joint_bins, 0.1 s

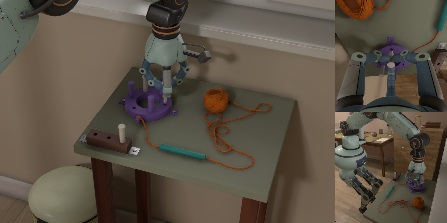R joints 16 52 58 4 60 -160, 605 -180 60, 0 1 -100, -79 61 0, 7, tips 0 -12 132, 10 5 132, -10 5 132. Torso joints 158. Base. Camera -333 -488 777, 75 24 -62, 31 -95 1

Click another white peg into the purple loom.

128 129 128 128 127 128 0 128 128 128 128 128 128 128 128 128 128 128 128 128
